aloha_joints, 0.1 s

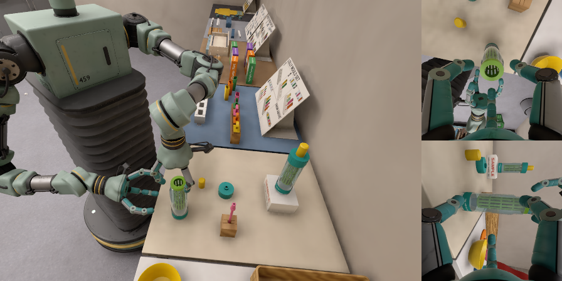R joints -4 31 -30 119 -161 21 -155, 455 -80 885, 77 62 -17, 43 -30 85, 107, tips 0 -62 146, 53 31 147, -53 31 147. L joints 83 5 -81 78 -141 119 22, 528 -35 986, 3 1 -100, 99 -17 3, 72, tips 0 45 147, 38 -22 146, -38 -22 147. Torso joints 411. Base. Camera 825 -288 1511, -43 59 -68, 76 64 7
[1.450, 0.086, -1.413, 1.369, -2.463, 2.085, 0.386, 0.51, 0.000, 0.045, 0.147, 0.038, -0.022, 0.146, -0.038, -0.022, 0.147, -0.062, 0.538, -0.521, 2.077, -2.806, 0.363, -2.711, 0.76, 0.000, -0.062, 0.146, 0.053, 0.031, 0.147, -0.053, 0.031, 0.147, 0.411, 0.000, 0.000, 0.000]

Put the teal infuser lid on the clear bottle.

[1.535, 0.143, -1.391, 1.375, -2.427, 2.161, 0.429, 0.55, 0.000, 0.047, 0.147, 0.041, -0.023, 0.146, -0.040, -0.023, 0.147, -0.062, 0.537, -0.521, 2.077, -2.807, 0.364, -2.712, 0.76, 0.000, -0.062, 0.147, 0.053, 0.031, 0.146, -0.054, 0.031, 0.146, 0.411, 0.000, 0.000, 0.000]
